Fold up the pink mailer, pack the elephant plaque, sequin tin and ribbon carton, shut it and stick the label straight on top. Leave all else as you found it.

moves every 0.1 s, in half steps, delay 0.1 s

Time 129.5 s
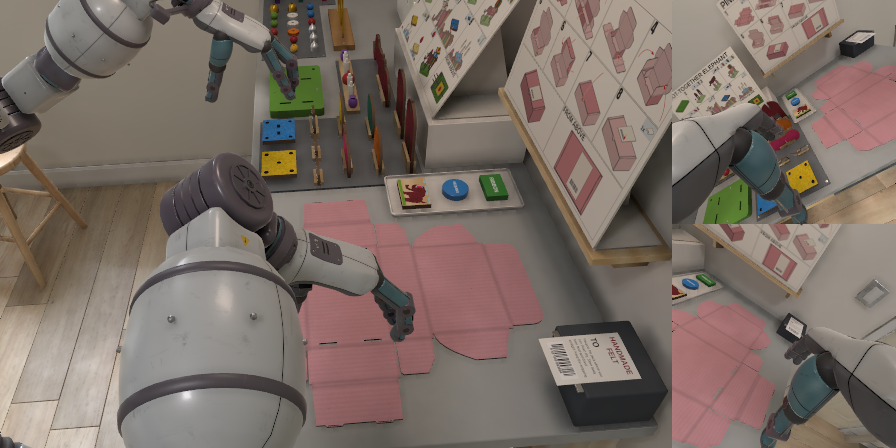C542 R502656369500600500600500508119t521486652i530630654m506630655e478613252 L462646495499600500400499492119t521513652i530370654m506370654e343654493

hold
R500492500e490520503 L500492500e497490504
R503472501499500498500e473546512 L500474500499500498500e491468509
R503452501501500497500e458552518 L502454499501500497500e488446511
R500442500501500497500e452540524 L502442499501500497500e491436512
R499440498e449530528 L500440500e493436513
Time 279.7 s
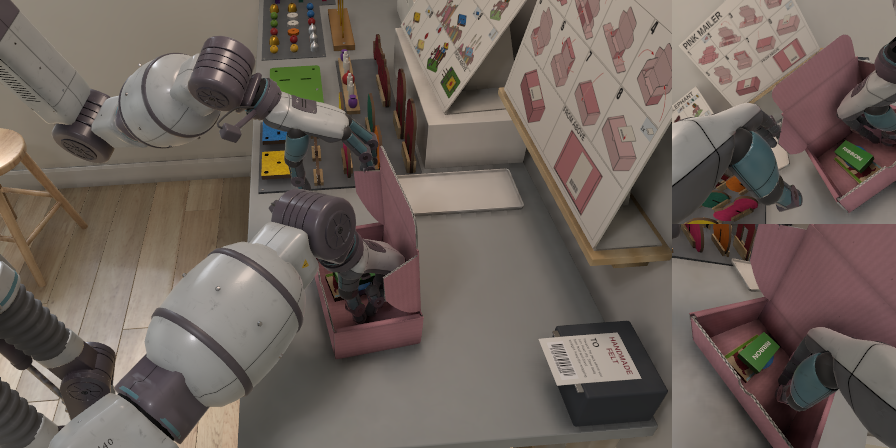C542 R512693406494599488584512553000t521545654i525568654m508554593e427645306 L499661449526597504404526493088t521496653i529387654m506389655e376668504

Ri496527503 L500518459500520470500
L513518461498522471500
Ri496526504 L524518469496524472500i502502501
Ri496527505 L532520478497524474500
L534516486498520479500
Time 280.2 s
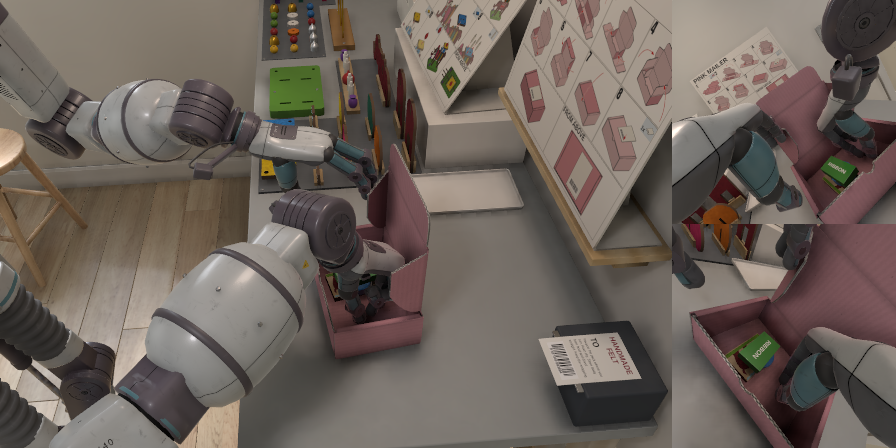C542 R512694406493599487584512553000t521545654i525570653m508554593e428645306 L502664439550587496414550510086t521496653i530391655m506389655e365667510

L534514491497514486500i501498500
Ri496528504 L533512494497506490500
Ri496529504 L528508494497496495500i500496500
L519506494499490498500i500496499
Ri496530504 L507504496501494502500m500499499
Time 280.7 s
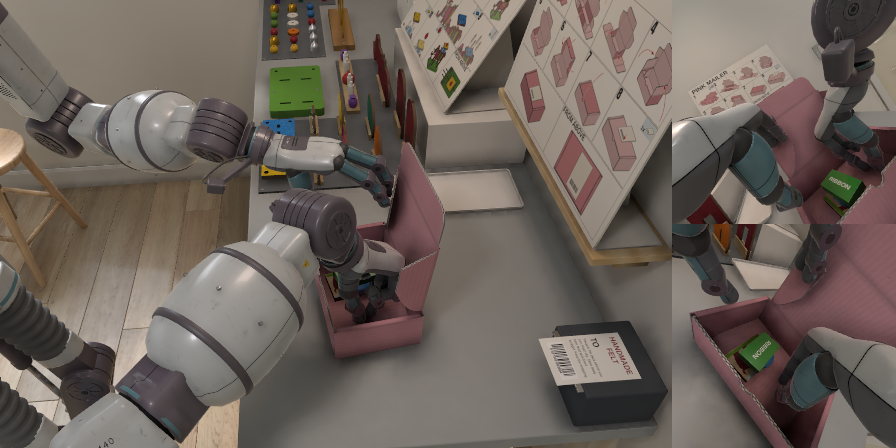C542 R512693406493599487584513553000t521545654i525570654m508554593e428645306 L509666437557582493419558511086t521496653i531390655m506389655e365669506

L490500499502500504500
Ri496530504 L465496498502508508500e494484540
Ri496531504 L450488495501510515500e499478553
L455472492502506520500i499498500
L470454491503498523500
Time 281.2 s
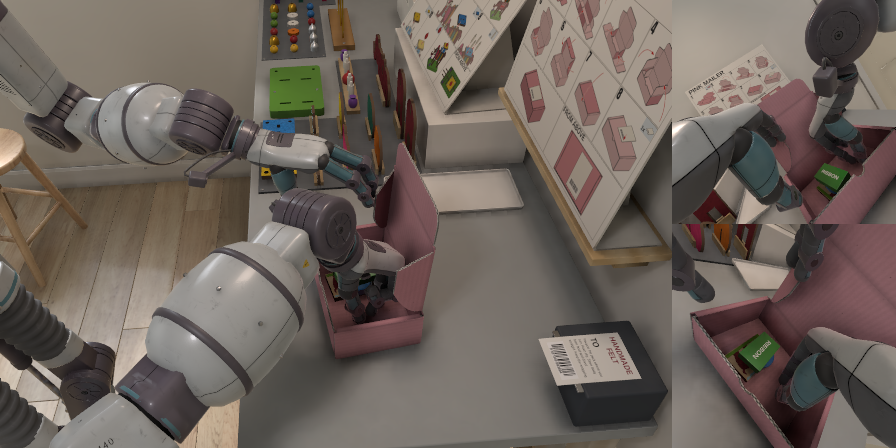C542 R512693406493599487584513553000t521545654i524570654m508554593e428645306 L500663436551586493416551515088t521496653i530388654m506388654e364666512

L487436489504490528500i500501501m500500501
L501422486504484532500
L511416487505482534500i500502500
L517414489504482532500e644486429
Re500500500 L525416491502480533500e647472427
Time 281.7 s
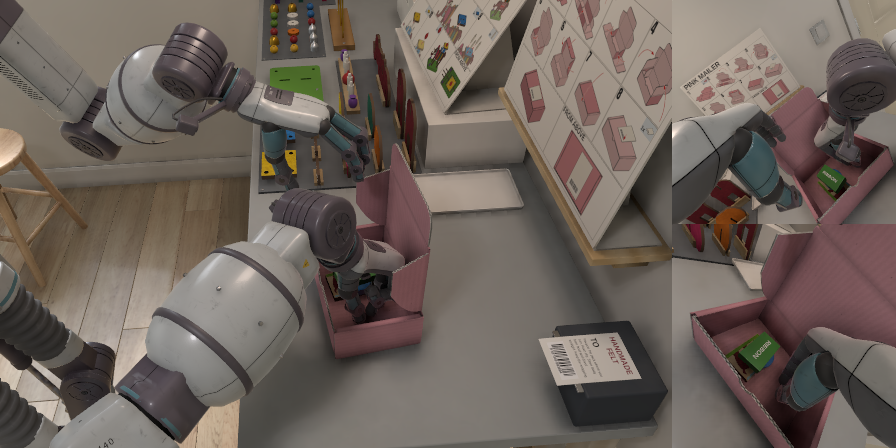C542 R512693406493599487584513553000t521545654i524570654m508554593e428645306 L496645434528596500404528506087t521496653i530389655m506388655e385666504

L537424493501480531500
L560442497501482527500
L574468503502484524500e610444477
L580490509501486518500e588444503
Ri496530504 L570510512498490513500e549466503
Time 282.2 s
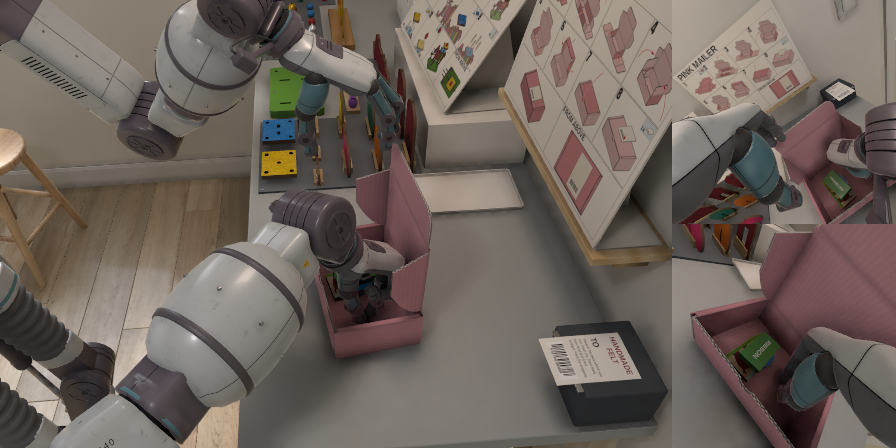C542 R512693406493599487584513553000t521545654i524570654m508554593e428644306 L507630433504600503401505490087t521496653i530389655m506388655e418656489

L542538507498496508500
L518544504
L507532501
hold
hold
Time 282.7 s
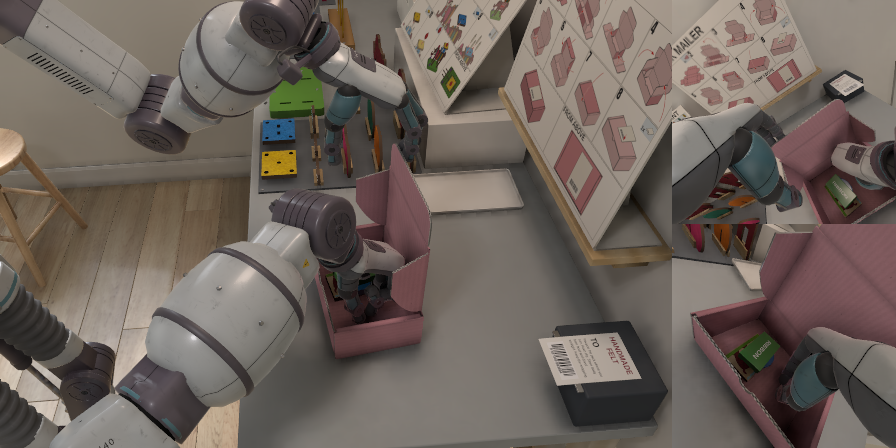C542 R512693406493599487584513553000t521545654i524570654m508554593e428644306 L514636434499600502401500487087t521496653i530389655m506388655e423653490

hold
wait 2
L505508502
Ri496531504 L506510503
L508510502
hold
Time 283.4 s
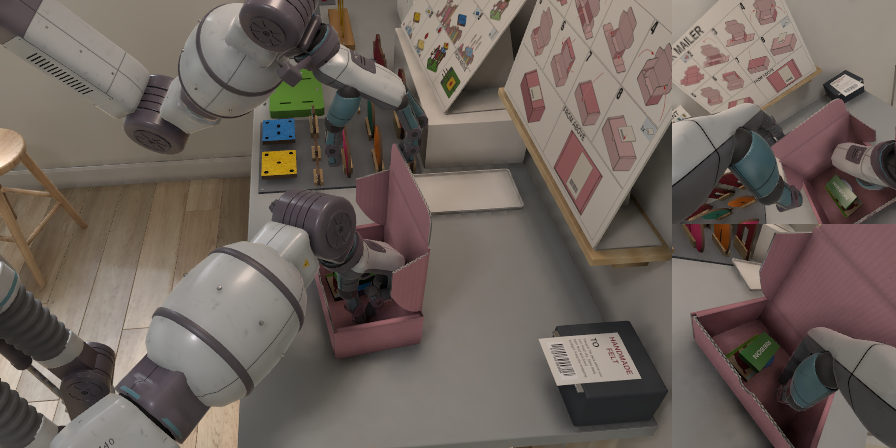C542 R512693406493599487584513553000t521545654i524570655m508554593e428644306 L514637434500600502401500487087t521496653i530389655m506388655e422654490

hold
Ri496532503
L504506500
Ri496533503 L490508499502502495500
L471510497501504488500
L459512495501506486500
Ri495534504 L456514494503506485500
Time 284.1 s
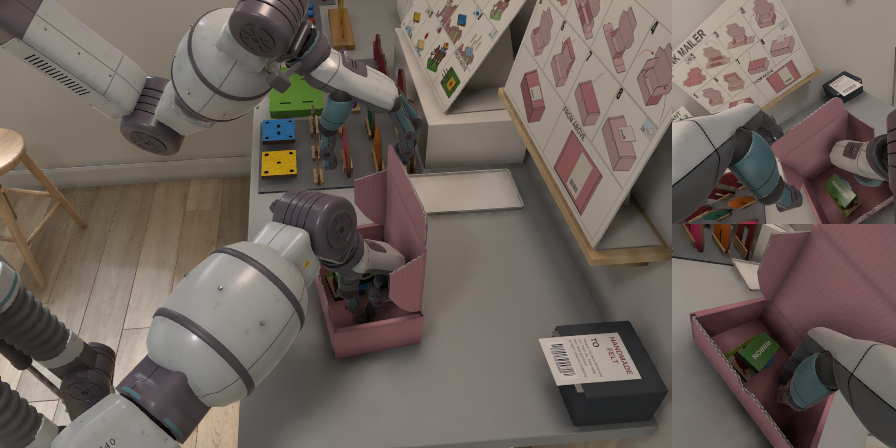C542 R512693406493599488584513553000t521545654i524570654m508554593e428644306 L510638434506600503401506489087t521496653i530388655m506388655e415657493

Ri496534504 L459520492502504483500
Ri496534503m500500499 L462524493501502481500
Ri496534502 L464528492500502479500
L467532493501500477500i501504501
Ri497527500 L471540493502500474500i501505501
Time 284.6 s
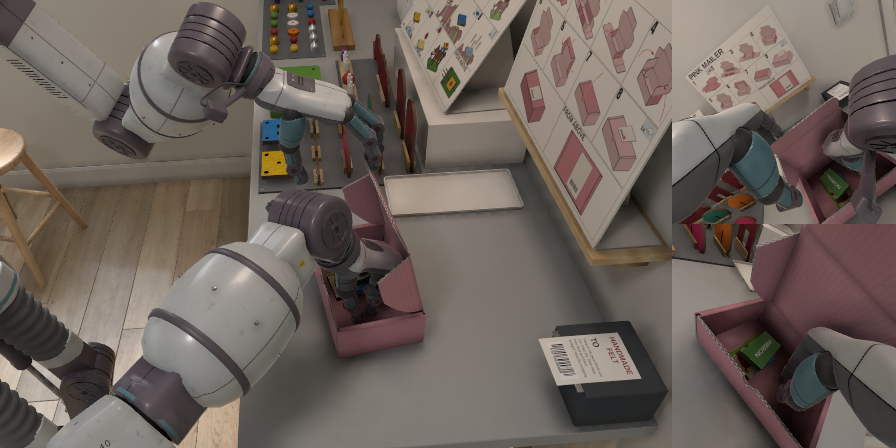C542 R512693406495599488584511553000t521545654i523577658m508554593e428644305 L499642432522597504403523492089t521496653i529385654m506387655e401662498

Ri498520499 L476546493503502471500i501506501m500502499e410516540
Ri499512498 L481552494502502470500i501507500e410512540
Ri500507498 L488556495503500471500e413510533
Ri500502497m500500501 L496558497503500476500i500508501
Ri501497498 L504552498501502481500i500507501
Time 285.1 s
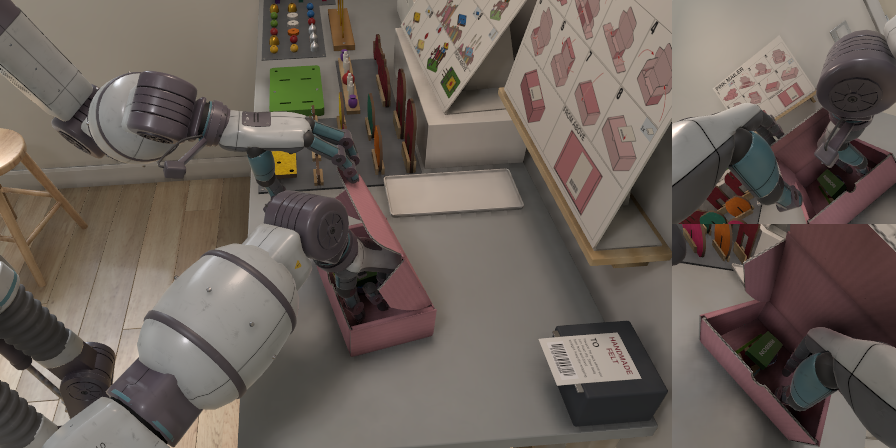C542 R512693406498599489584508553008t521545654i521592657m508554593e426645305 L493652431551586506414551492088t521496653i530387654m506388654e375667508

Ri501493499 L504524500i500507501
Ri502489500 L507488501499500507500
Ri502486500 L507458501501500518500m501501501
Ri502483499 L504444498500500521500m500500501e566496483
Ri503481498m501501500 L501438497498500522500e573494479
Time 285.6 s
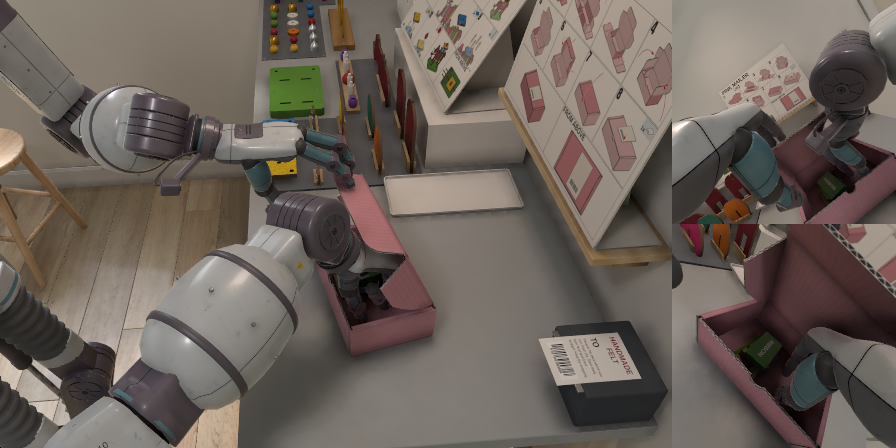C542 R513693407498599490584507553006t521545654i522588656m508554593e427645305 L493651431552585506415553493086t521496653i530389655m506389654e376667507

Ri503480497 L501438497498500522500i499504500
Ri503481497 L502458499500500513500i499502500
Ri502488498m499500500 L502484499501500506500i500497500
Ri500497500m499499500 Li500495500
Ri499502501
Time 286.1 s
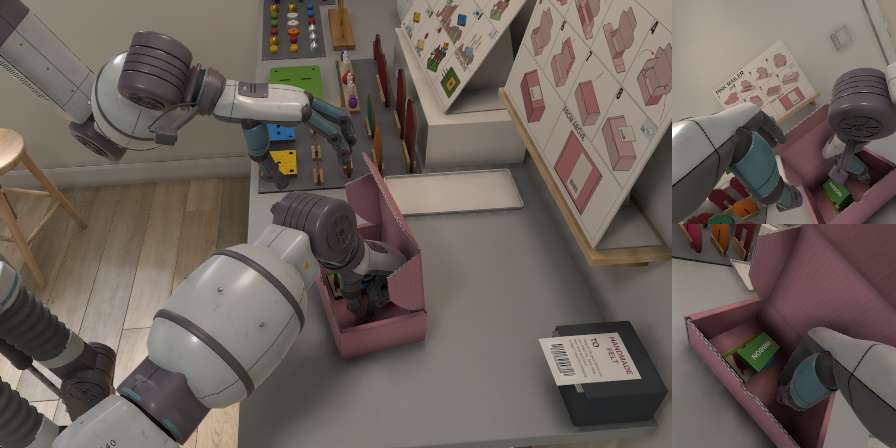C542 R513694406494599488584511553000t521544654i526562652m509555593e428645306 L492639430540591505409541493085t521496653i530392655m506389655e390665502

Ri499504502
Ri499506502m500500499
Ri499508503
Ri498510503 L501502497
Ri498511503
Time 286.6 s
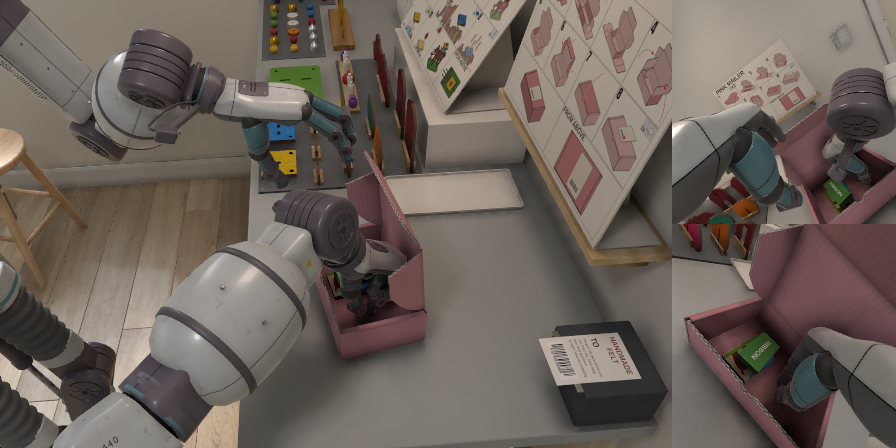C542 R513694406493599488584512553000t521544654i526563653m508554593e428645306 L492639430540591505409541493087t521496654i530389655m506389655e390665502

Ri498513503
Ri498514504
Ri498515504
R494520494500498500500i497517504 L504504503498500501500t501499500i500501500m500503500
R494508494504492495500i497518504 L502504512496500502500i500499500m500501500
R495494496510488493500i497518504 L499504523495500503500t501490500i500506500m500503499
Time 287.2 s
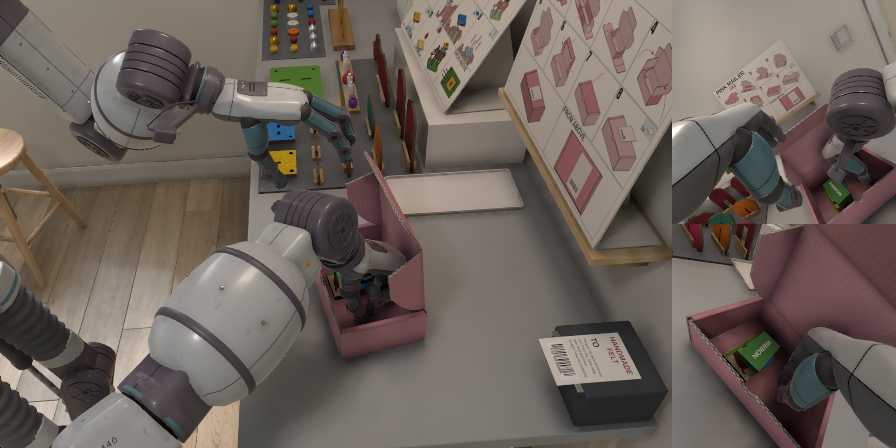C542 R512694406494599488583511554000t521544654i525566653m508554593e427644304 L491639431540592505409540492085t521495654i530389655m506390655e389666503

R498480496514488488500i497517504 L498502530493500504500t500499500i500501500
R494462497516488487500i499506502 L496506539492504507500t500498500i500503500m500505500
R485442492517490486500i501493499 L493510554492512507500t500497500i500503500m500505501e464476572
R474434485521494489500t500498500i501491498 L493516567491520505500t500497500m500505501e449462600
R460442472524500494500t500497500 L500524575489524506500t500497500i500503500m500504500e439450615
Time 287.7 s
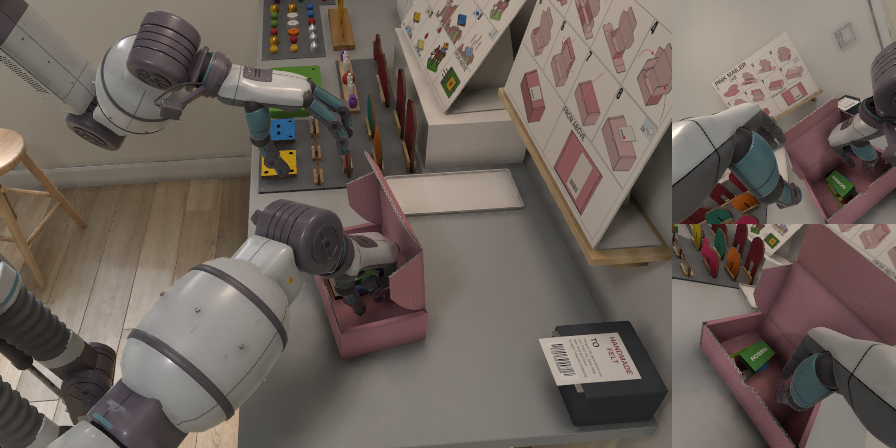C542 R511683405507600502578494563001t521545654i523579657m508554592e420641293 L491640441536593496407536496074t522490654i530394655m506396655e381661518

R449458457523508501500t500498500i501497499 L510528577489526506500t500497500i500504500m500504500
R450476441523514508500t500496500i500502499 L521528573491524505500
R465492426525518516500t500498500i500501500 L531532563491520505500t500497500i500504500
R493500415525520521500t500495500i499504500 L544528547495512507500t500497500
R521502416520522521500t500499500i499501500 L551524527498510508500t500492499i500505499m500504499
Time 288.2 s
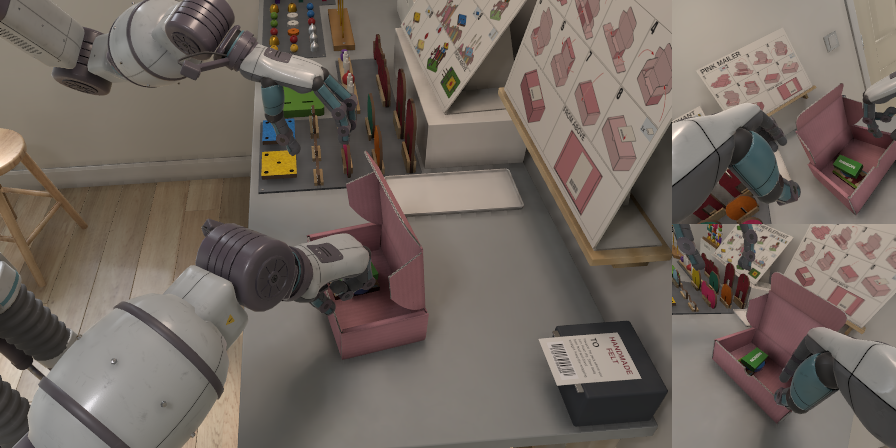C542 R500673391503597523584485551004t521540654i524576655m508554592e404635275 L495647459529594482406532513066t522486654i529399655m506400655e373647541

R537504434518522517500t500496500i499504500 L562528505498520508500t500501500i500501500m500501500
R543506461516522512500t500499500i500501500 L567532489497530506500t500499500i500503500m500504500
R544506485513522507500t500496500i499504500 L567530477496534505500t500497500i500503500
R540504503510522501500t501499500i500501500 L557524471496530500500t500492499i500505499m500502499
R532504512507522496500t501496500i500504500 L537514468497520499500t499500500i500501500m500501500
